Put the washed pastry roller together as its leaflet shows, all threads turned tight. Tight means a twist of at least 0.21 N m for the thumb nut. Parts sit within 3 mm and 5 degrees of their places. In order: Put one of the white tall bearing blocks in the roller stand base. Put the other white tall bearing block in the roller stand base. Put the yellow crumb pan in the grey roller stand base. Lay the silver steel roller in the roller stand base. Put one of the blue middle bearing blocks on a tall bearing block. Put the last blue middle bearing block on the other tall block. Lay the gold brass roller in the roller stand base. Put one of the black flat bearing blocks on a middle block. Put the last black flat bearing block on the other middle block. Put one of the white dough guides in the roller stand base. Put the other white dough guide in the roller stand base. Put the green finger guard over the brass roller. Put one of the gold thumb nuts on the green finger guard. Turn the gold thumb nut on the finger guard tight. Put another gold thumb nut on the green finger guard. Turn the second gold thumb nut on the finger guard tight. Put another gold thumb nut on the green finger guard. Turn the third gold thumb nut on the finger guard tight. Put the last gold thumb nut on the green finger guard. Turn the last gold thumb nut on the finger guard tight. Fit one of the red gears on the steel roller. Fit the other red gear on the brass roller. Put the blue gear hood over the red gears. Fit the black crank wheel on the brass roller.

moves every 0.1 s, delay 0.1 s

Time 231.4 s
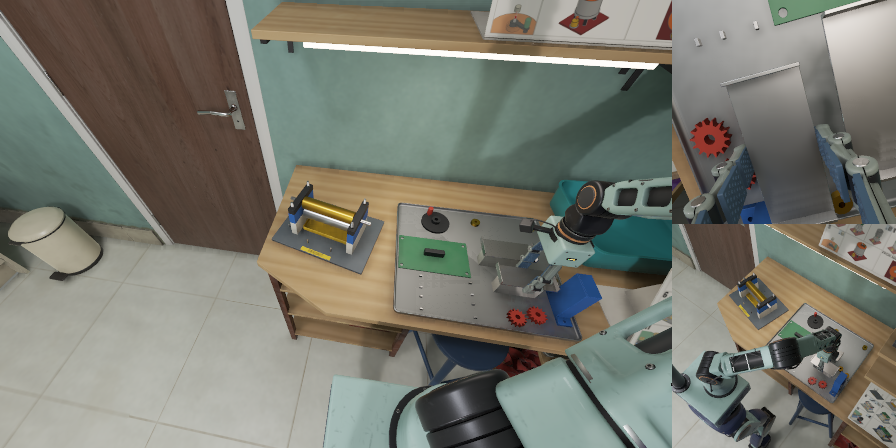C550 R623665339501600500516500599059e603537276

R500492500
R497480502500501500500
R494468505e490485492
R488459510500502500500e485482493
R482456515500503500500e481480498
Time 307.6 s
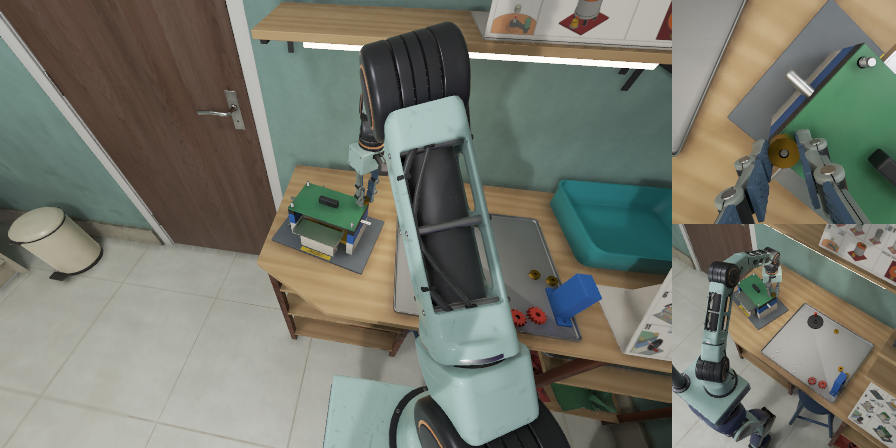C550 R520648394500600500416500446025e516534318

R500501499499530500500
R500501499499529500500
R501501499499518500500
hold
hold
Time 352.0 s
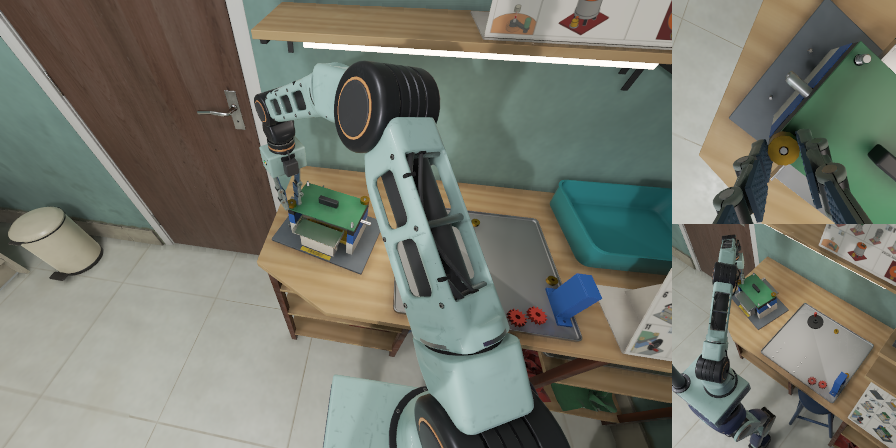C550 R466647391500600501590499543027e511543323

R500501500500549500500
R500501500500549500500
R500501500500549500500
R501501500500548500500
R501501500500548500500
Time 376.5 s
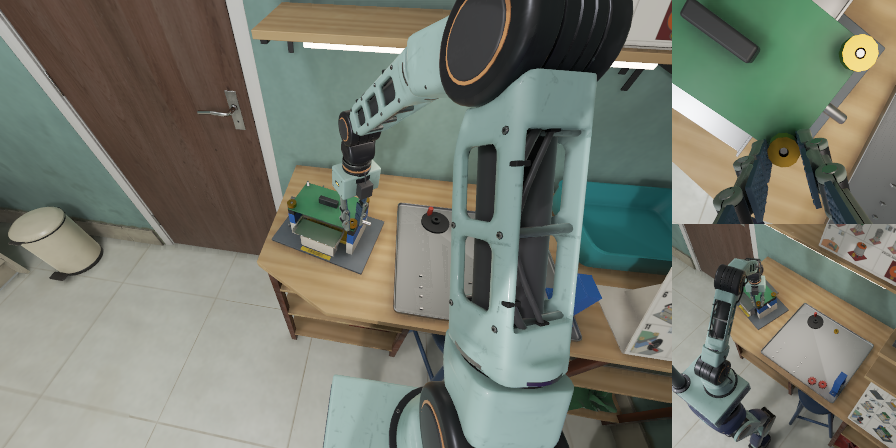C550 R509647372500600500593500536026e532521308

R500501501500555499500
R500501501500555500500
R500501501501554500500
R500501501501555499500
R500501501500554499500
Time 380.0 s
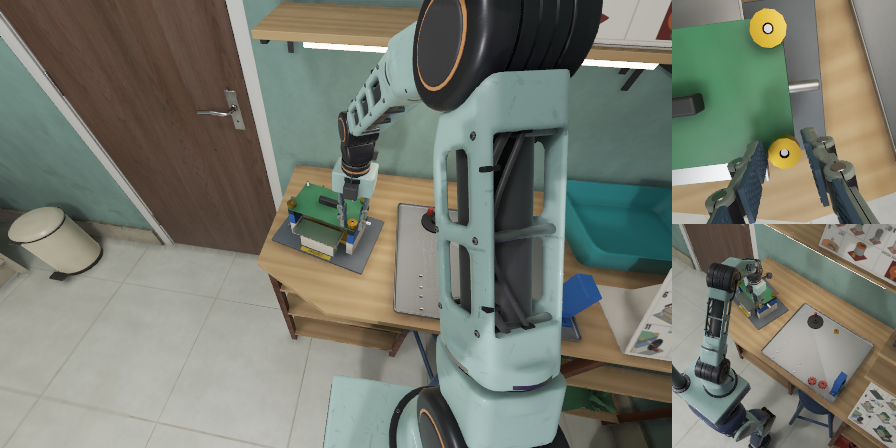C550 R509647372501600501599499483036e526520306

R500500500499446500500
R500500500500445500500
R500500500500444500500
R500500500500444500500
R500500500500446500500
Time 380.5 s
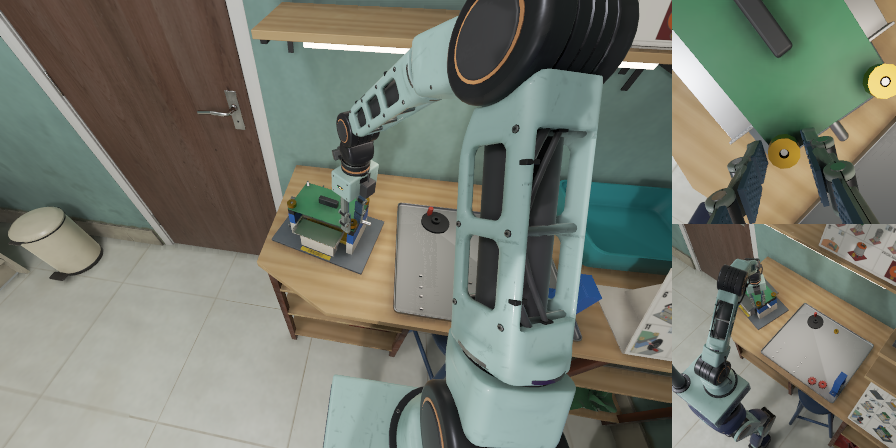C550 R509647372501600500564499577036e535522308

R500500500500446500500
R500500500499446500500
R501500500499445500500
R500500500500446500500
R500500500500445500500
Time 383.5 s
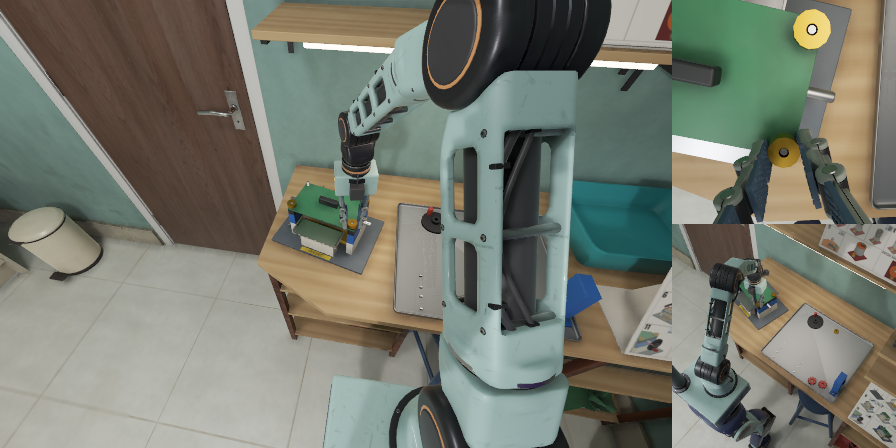C550 R509647372500600500600500495026e529521307

R500501501501554500500
R500501501500555500500
R500501501500555500500
R500501501500555499500
R500501501500556499500
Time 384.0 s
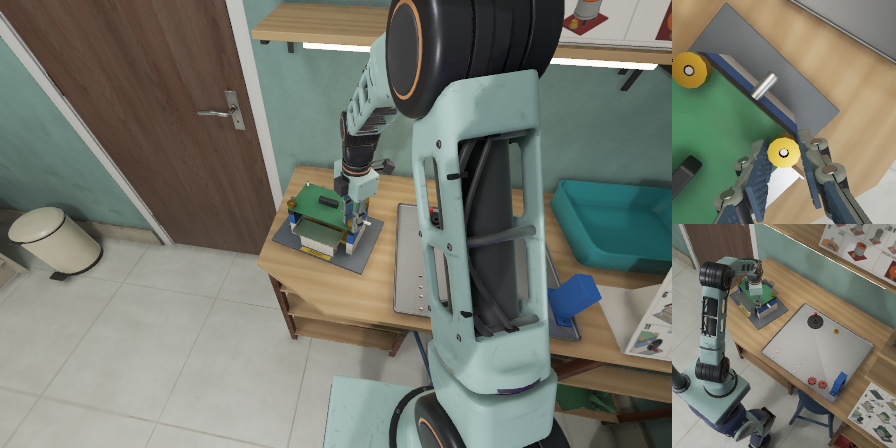C550 R509647372500600500547500412026e520521305

R501501500500555500500e488502497
R501501500500554500500
R501501500500554499500
R500501500500554499500
R500501500500554499500
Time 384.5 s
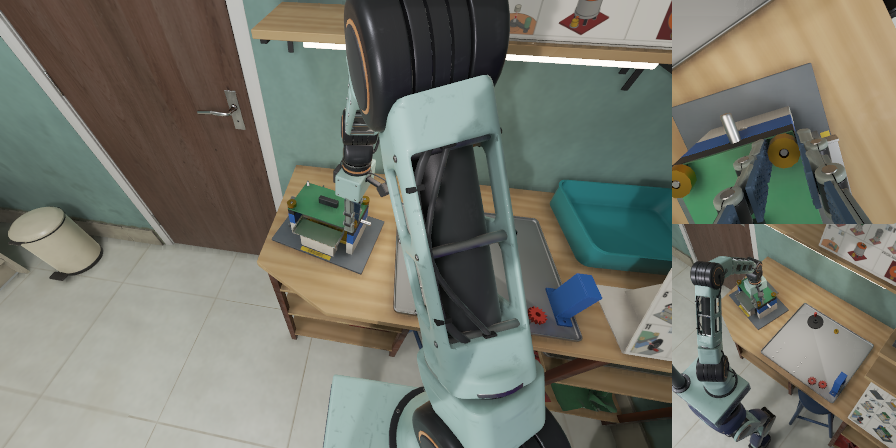C550 R509647372500600500447500415026e512522303

R500501500500555500500
R501501500500551500500
R500501500500532499500
hold
hold
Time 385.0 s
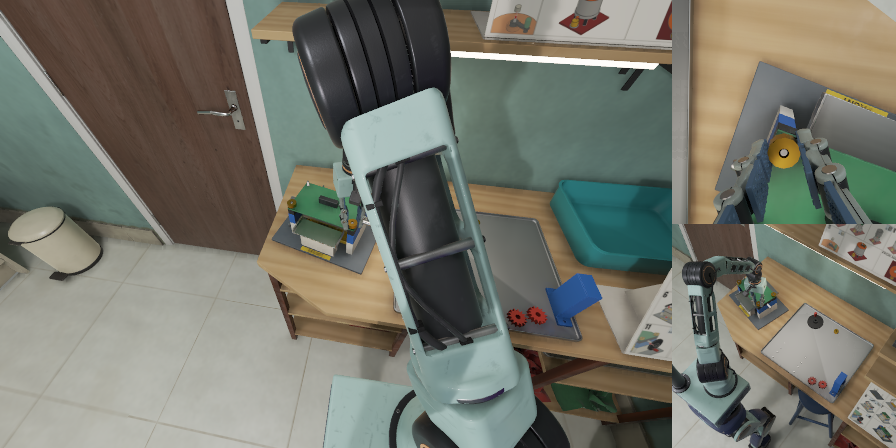C550 R509647372501600501402501479026e504524301

R501501500500500500500
R501501500500500500510
R501501500500499500500
R500501500500494500500
R500500500500475500500
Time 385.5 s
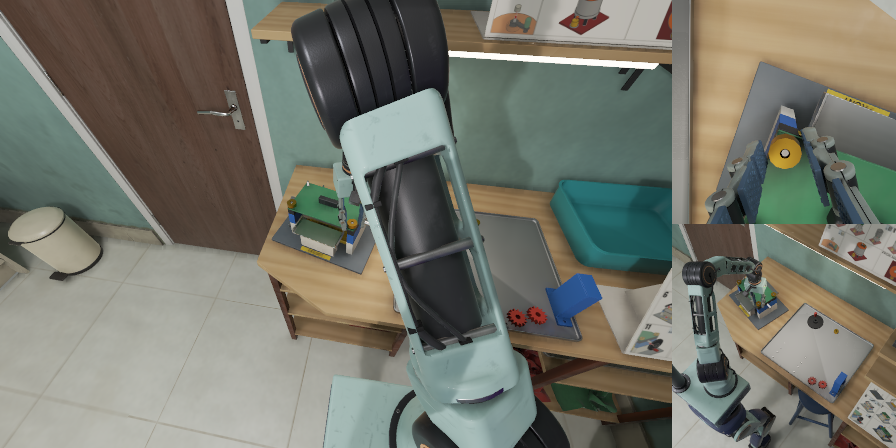C550 R509647372501600500402501478036e504524301

R500499500500456500500
R500499500500447500500
R499500500500446500500
R499500500500445500500
R500500500500446501500
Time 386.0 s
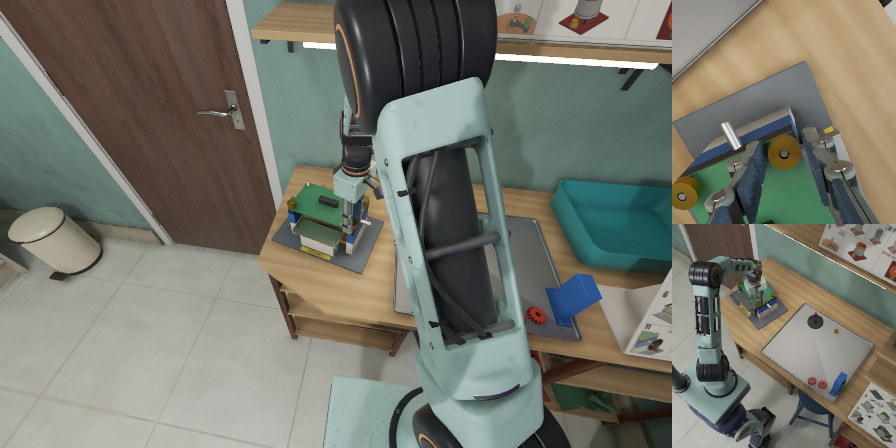C550 R509647372501600501454501411036e510522303

R500499500499445501500
R500499500500445500500
R500500500500445500500
R500500500500445500500
R500500501500446500500
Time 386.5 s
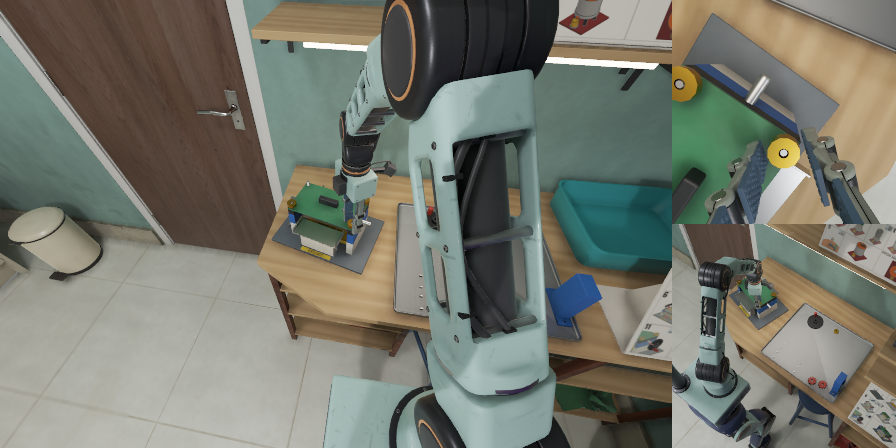C550 R509647372501600500553500415036e519521305

R500500500500444500500
R500500500500445500500
R500500500500445500500
R500500500499445500500
R500500500499445500500
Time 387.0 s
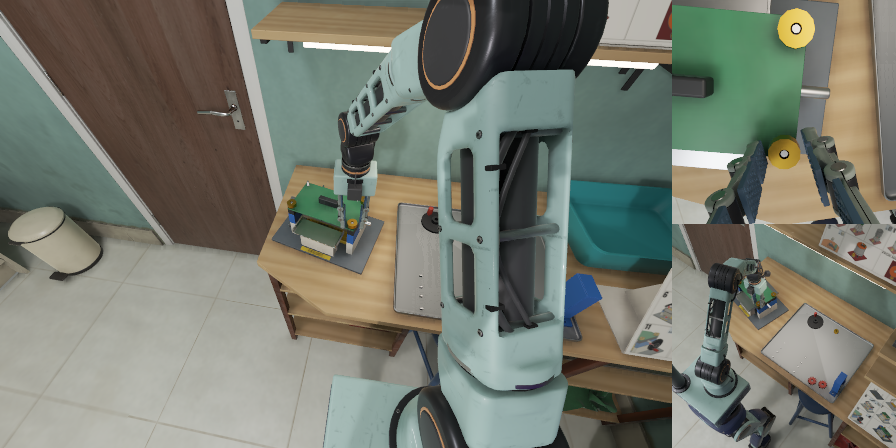C550 R509647372501600501600499504036e527521306

R500500500500446500500
R500500500500445500500e520503505
R500500500500446500500
R500500500500445500500
R500500499500446500500
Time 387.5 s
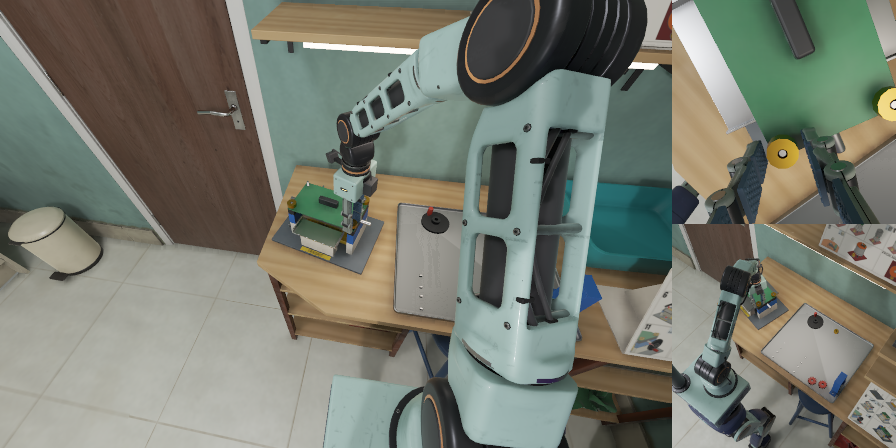C550 R509647372501600501547499588036e537522309

R500500500500446500500
R500500500499446500500
R500500500499445500500
R500500500500446500500
R500500500500446500500
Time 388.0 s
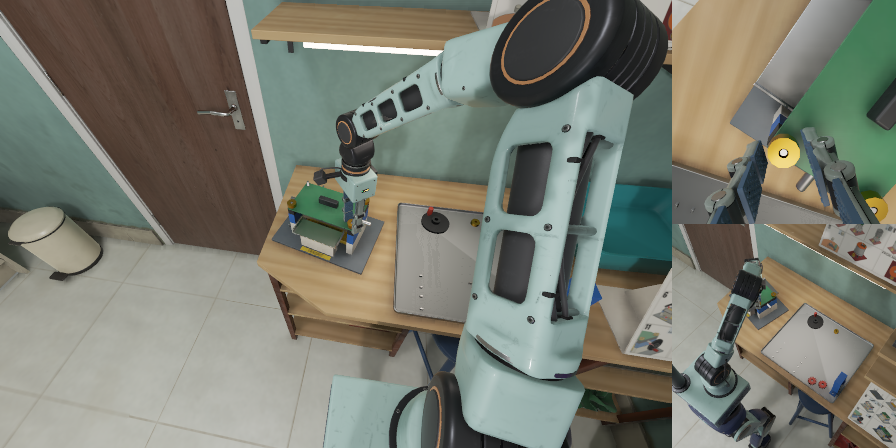C550 R509647372501600500447500585036e546525311

R500500500500445500500
R500500501500445500500
R500500500500445500500
R500500500500450500482
R500500500500469500500
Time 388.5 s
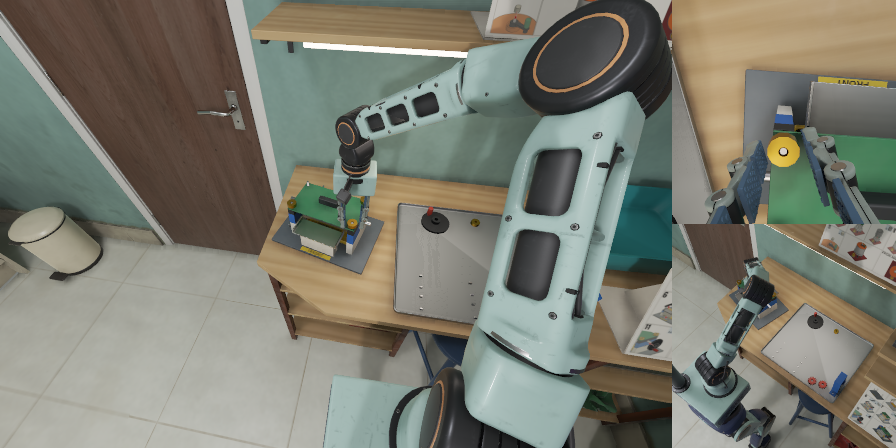C550 R509647372501600501400501498036e556530314

R500500500500495500500
R500500500500523500500
R500500500500545500500
R500500500500554500500
R500500500500555500500
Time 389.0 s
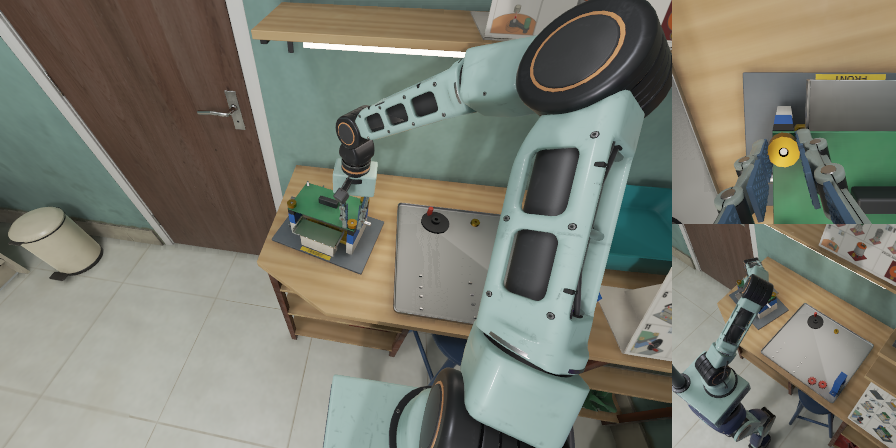C550 R509648372501600500403501526025e555530314

R500500500500555500500
R500500500500555500504
R499500500500555500500
R499500500500555500500
R499501500500554500500
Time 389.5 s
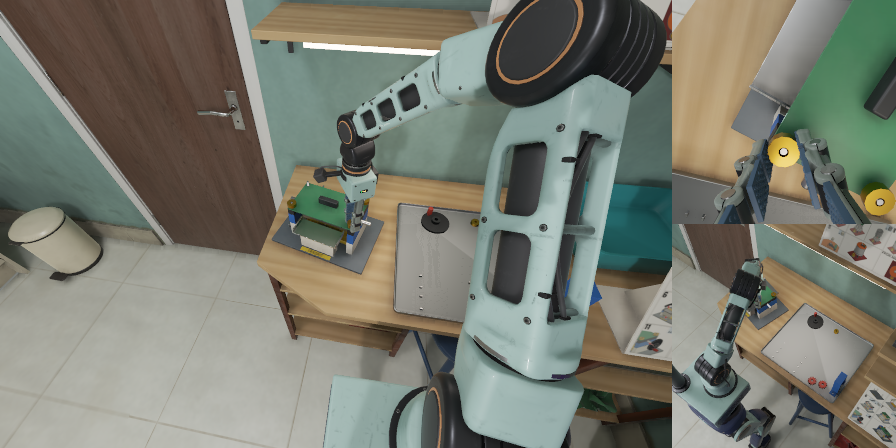C550 R509648372500600500475500597025e545525311

R499501500500554500500
R499501501500554500500
R499501501500554500500
R499501501500555500500e486498497
R499501501500555500500
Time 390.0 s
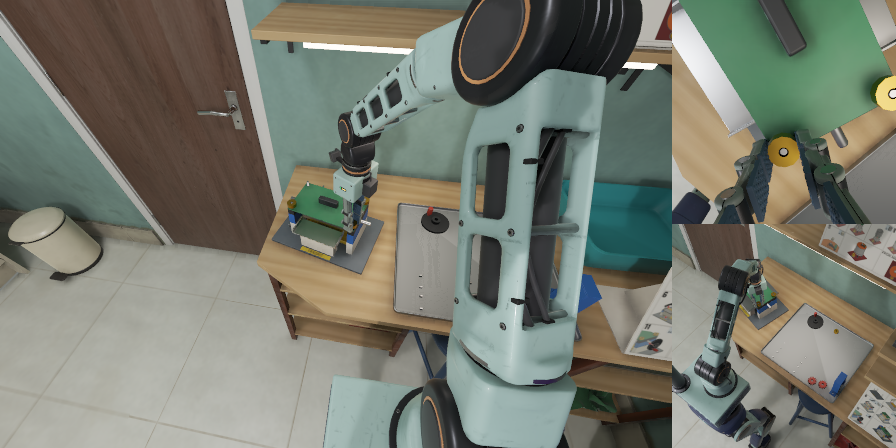C550 R509647372500600500570500571025e536522309

R499501501500555500500
R500501501500554499500
R500501501500555499500
R500501501500556500500
R500501501500555500500
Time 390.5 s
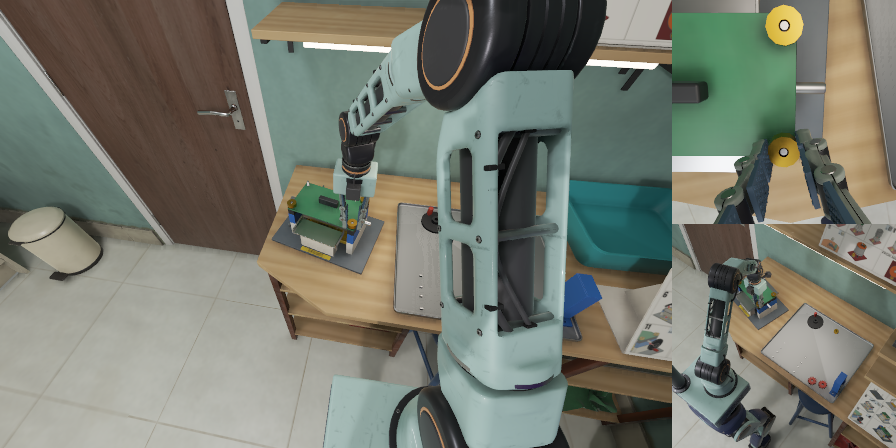C550 R509647372500600500597500475025e527521307

R500501501500555499500
R500501501500554499500
R501501501500555499500
R501501501500554499500
R501501501500555499500
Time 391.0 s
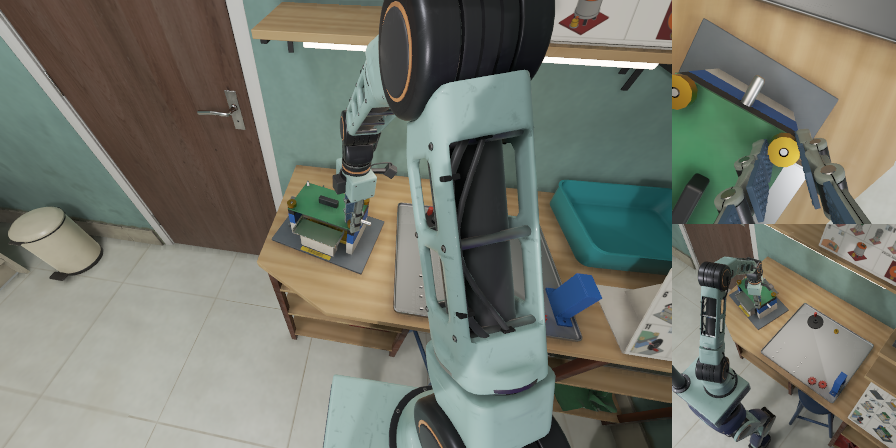C550 R509647372500600500526500404025e519521305

R501502500500554499500
R501502500500555499500
R501502500500554499500
R501502500500555499500
R501502500500555499500
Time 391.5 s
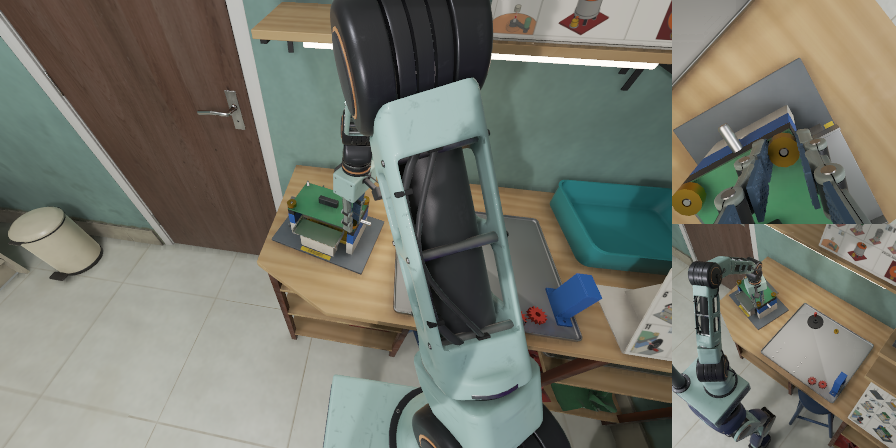C550 R509647372500600501430500428025e510522303

R501502500500551499500
R501502500500531500500
R501502500500510500500
hold
hold
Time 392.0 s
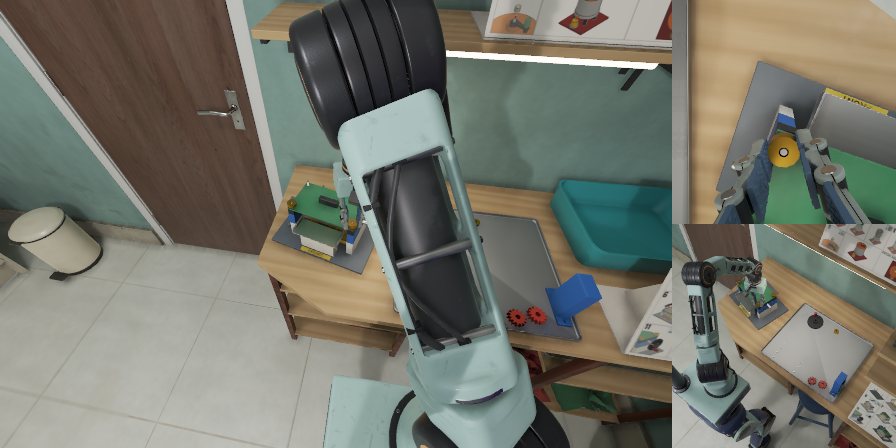C550 R509647372500600501402500480025e503524301

R501502500499498500510
R501501500499494499500
R500501499500476500500
R499500499500458500500
R501500500500450500500
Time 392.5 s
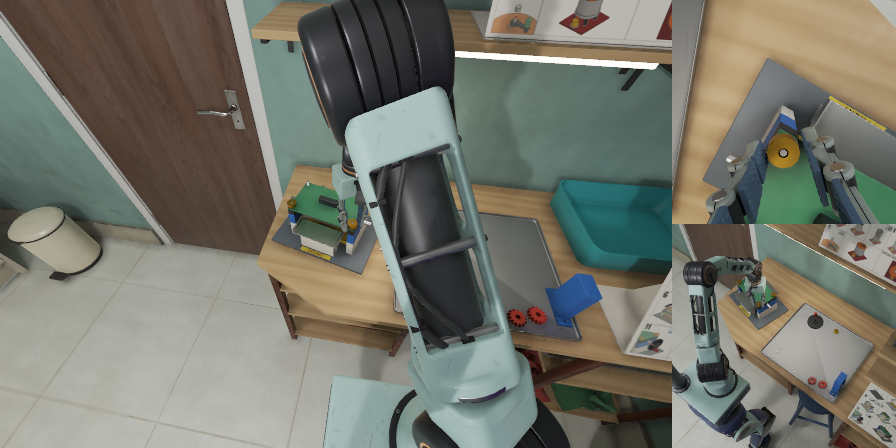C550 R509648372500600500410501456035e505524302

R500500500500449500500
R500500500500448500500
R500500500500449500500
R500500500500450501500
R500499499500450501500e520497504
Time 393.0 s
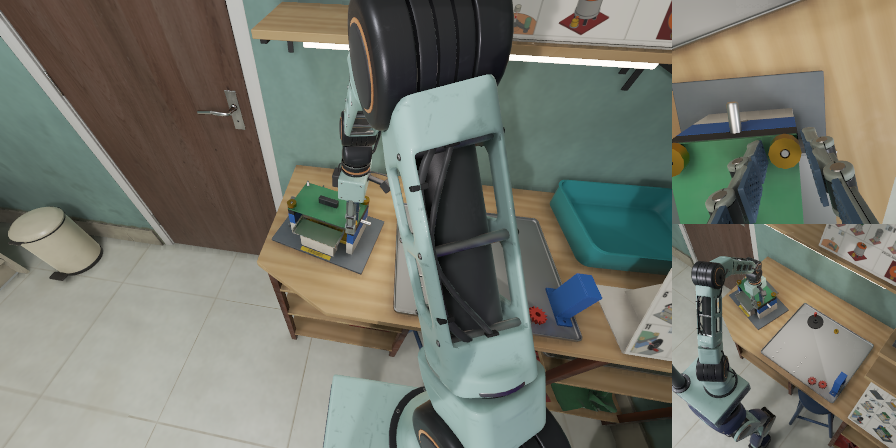C550 R509648372501600501486501401035e513522303

R500499500500449500500
R500500500500448500500
R500501500500448500500
R500500500500450500500
R500499500500449500500
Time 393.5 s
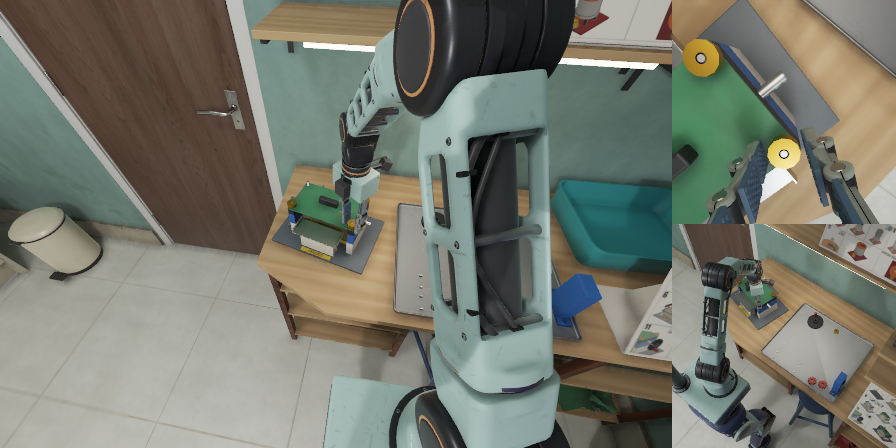C550 R509648372501600501574500433035e522521305

R500500500500449500500
R500500500499449500500
R500500500499449500500
R500500500500449500500
R500500500500448500500
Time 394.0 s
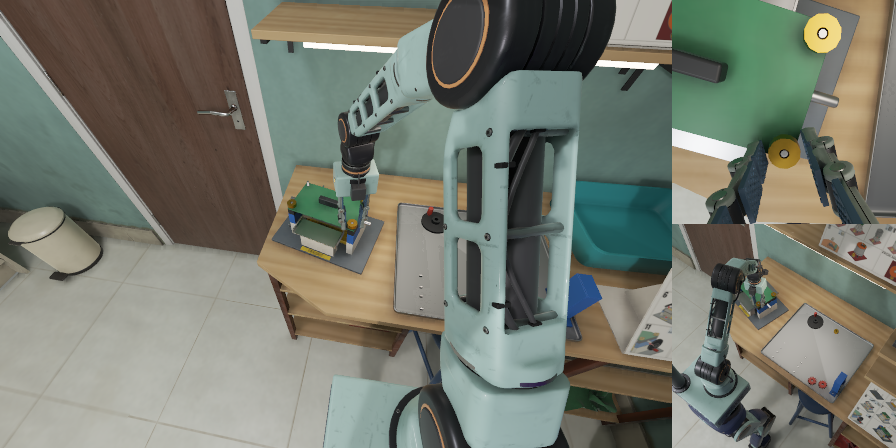C550 R509648372501600500597499524035e530521307

R500500500500449500500
R500500500500453500481
R500500500500472500500
R500500500500496500500
R499500500500523500500
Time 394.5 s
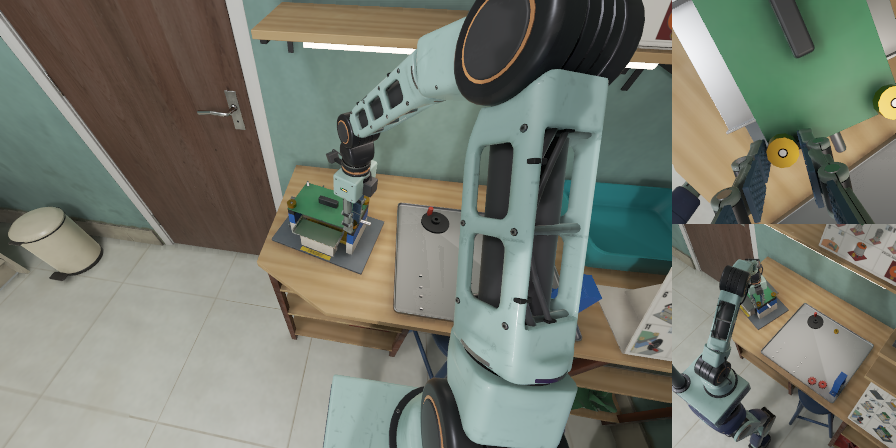C550 R509648372501600500556499583026e536522309

R500500501500545500500
R500500501500554500500
R500500501500554500500
R500501501500554500500
R500501501500555500500
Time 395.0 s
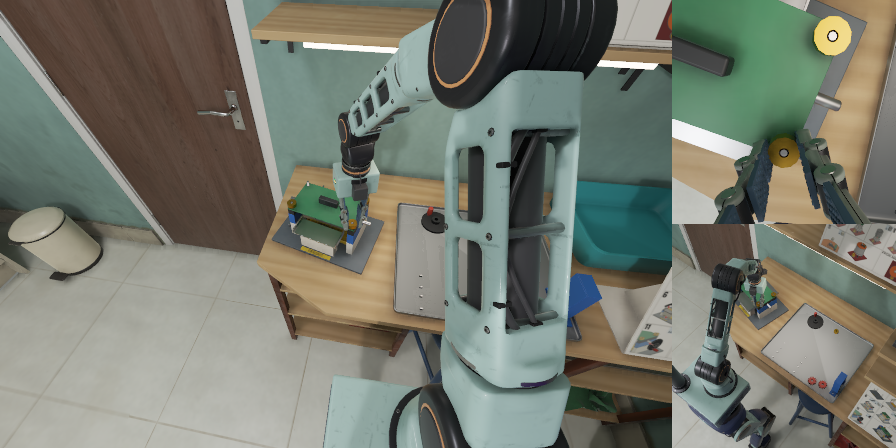C550 R509648372500600500599500511025e530521307

R500501501500555500500
R500501501500554500500
R500501500500554500500
R500501500500554499500
R500501500500554499500
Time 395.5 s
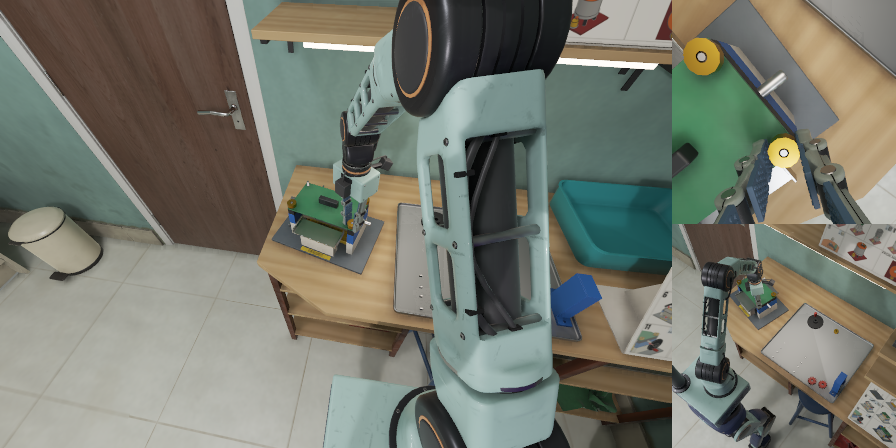C550 R509648372500600500560500420025e521521305

R500501500500554499500
R500501500500555499500
R500501500500556500500
R500501500500557500500e487503498
R500501500500552499500
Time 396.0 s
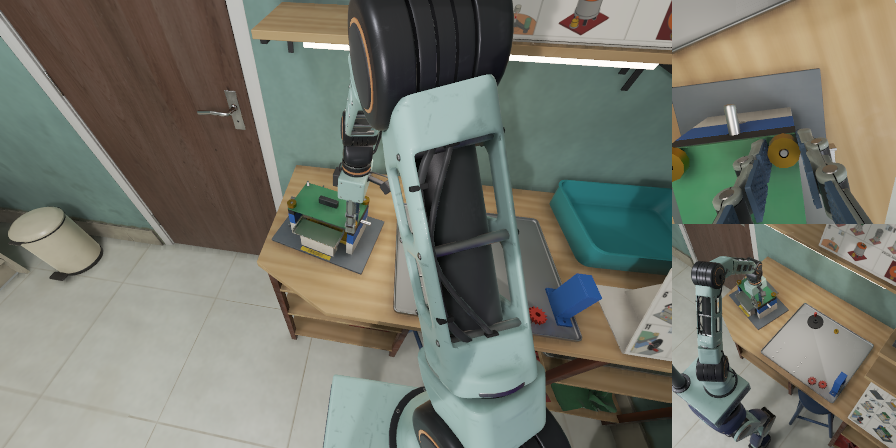C550 R509648372500600500463500407027e513522303

R501501500500533499500
R500500501500512500500
hold
hold
R500500500500513500500
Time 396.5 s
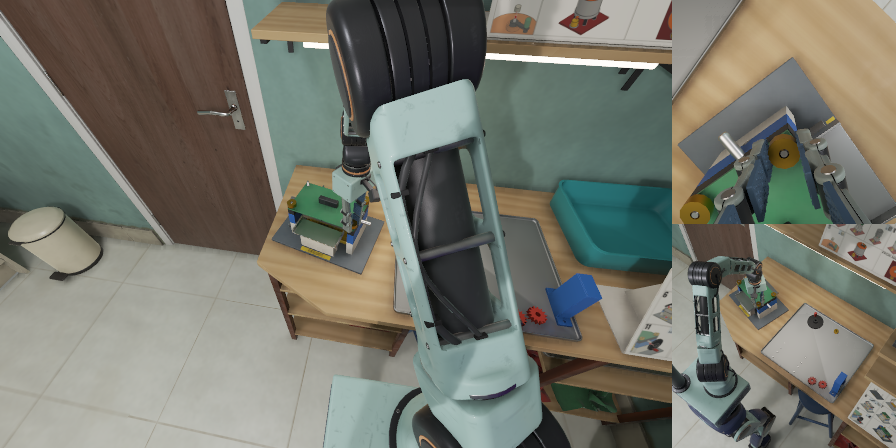C550 R509648372500600500429500430025e509523303

R500500500500527500500
R500500500500532500500
R500501500500532500500
R500501500500521500500
hold
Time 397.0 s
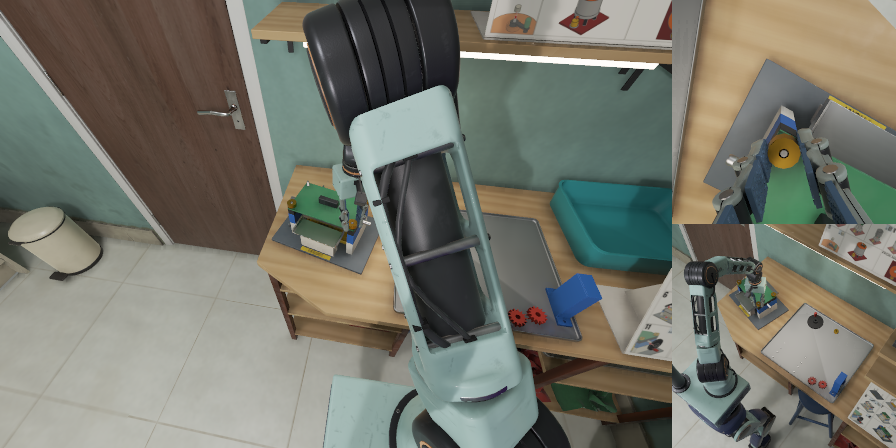C550 R509648372500600500405500469027e505524302

hold
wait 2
R501500500500499499510
R501500500500494500509
R500500500500477500500
R500500500500459500500
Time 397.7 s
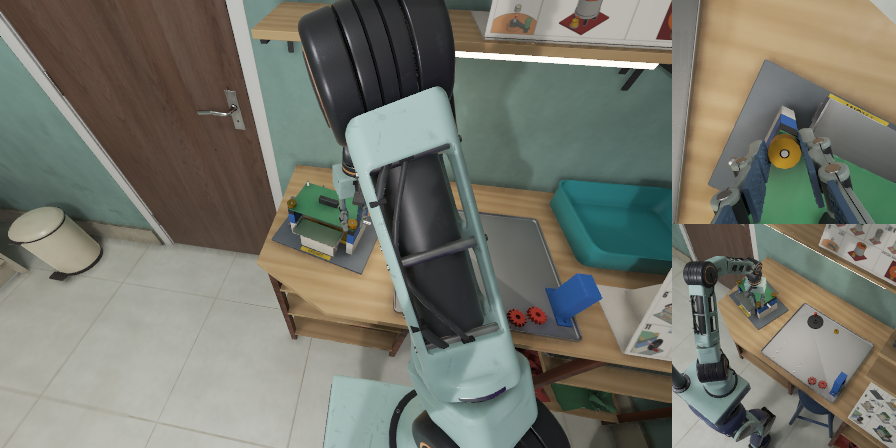C550 R510648372500600500405500468034e505524302

R499500500500451500500
R500500500500450500500
R500500500500449500500
R500500500500449500500
R500500500500449500500
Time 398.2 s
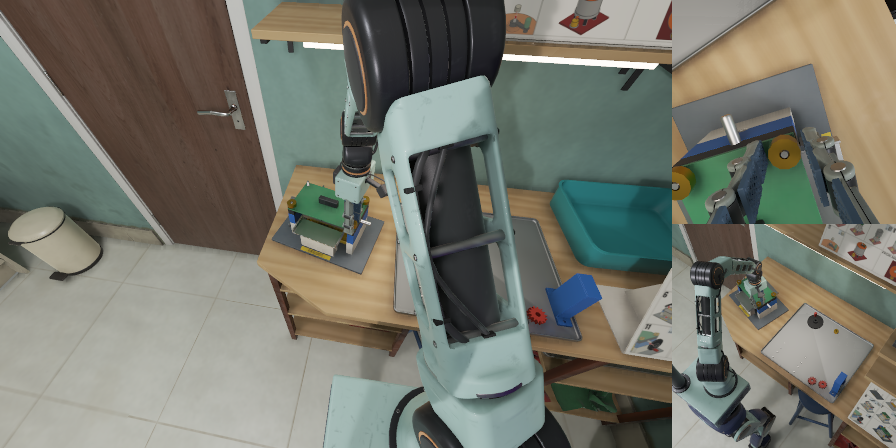C550 R509648372501600500465501406036e512522303

R500500500500453500481
R500500501500472500500
R500500501500495501500
R500500500500514501500
R500500500500526500500
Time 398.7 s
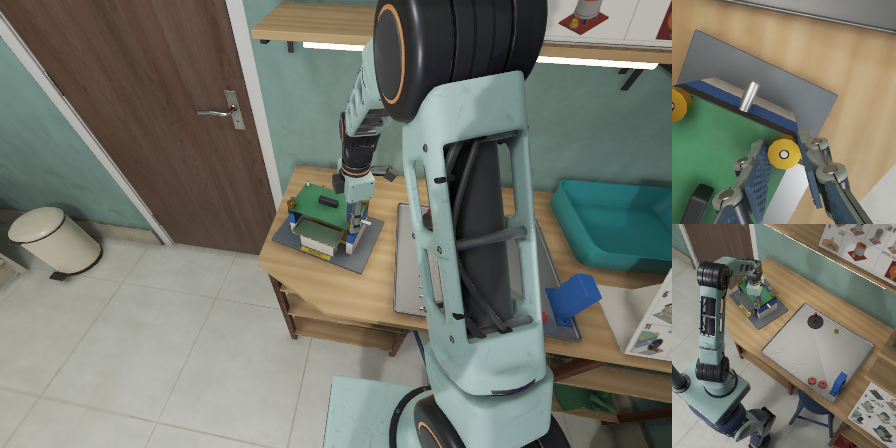C550 R509648372501600501526500404027e518521305

R499500500500531500500
R499500500500530500500
R500500500500518500500
R501500500500507500500
hold
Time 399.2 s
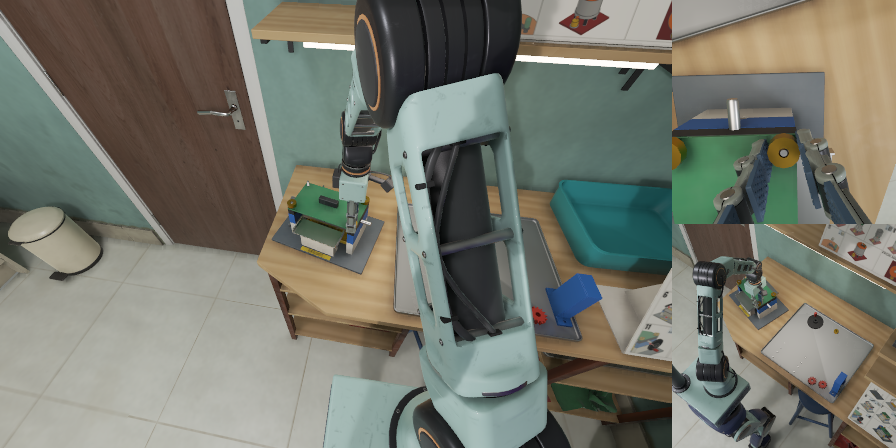C550 R509648372500600500481500402026e514522304

hold
R501500500500501500510
R501500500500501500509
hold
hold
